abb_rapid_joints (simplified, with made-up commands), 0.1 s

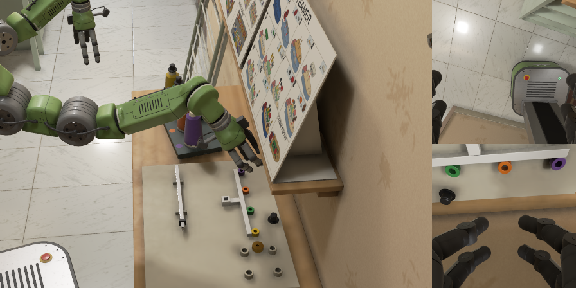R joints 22 18 47 46 31 -92 -67, 701 -431 131, 55 -16 -82, 30 95 2, 31, tips 18 -23 147, 18 23 147, -18 23 147, -18 -23 146. L joints 18 -34 96 54 70 -159 142, 427 309 127, 0 0 -100, 0 -100 0, 126, tips 18 74 147, 18 -74 147, -18 -74 147, -18 74 147. Torso joints 732. Base. Camera 123 -1537 1144, 31 73 -61, 92 -38 1
T_ROB_R: MoveAbsJ [22.0,18.4,46.9,46.0,30.8,-91.5,-66.6], v10, fine, tool0;
T_ROB_R: g_MoveTo 30.7;
T_ROB_R: Set_thumb [17.9,-23.4,146.9];
T_ROB_R: Set_index [18.4,23.3,146.8];
T_ROB_R: Set_middle [-18.4,23.2,146.8];
T_ROB_R: Set_ring [-18.4,-23.3,146.3];
T_ROB_L: MoveAbsJ [18.0,-33.5,96.5,53.9,69.8,-159.1,141.8], v10, fine, tool0;
T_ROB_L: g_MoveTo 126.1;
T_ROB_L: Set_thumb [18.4,74.0,146.6];
T_ROB_L: Set_index [18.4,-74.1,146.5];
T_ROB_L: Set_middle [-18.4,-74.1,146.5];
T_ROB_L: Set_ring [-18.4,74.1,146.5];
Set_torso [732.4];
Set_base [0.0,0.0,0.0];

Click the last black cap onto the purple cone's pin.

T_ROB_R: MoveAbsJ [26.2,25.2,41.3,40.9,28.6,-86.9,-69.1], v400, fine, tool0;
T_ROB_R: g_MoveTo 31.1;
T_ROB_R: Set_thumb [17.9,-23.5,146.9];
T_ROB_R: Set_index [18.4,24.2,146.7];
T_ROB_R: Set_middle [-18.4,22.7,146.1];
T_ROB_R: Set_ring [-18.4,-23.4,146.2];
Set_base [-0.1,-0.1,0.0];
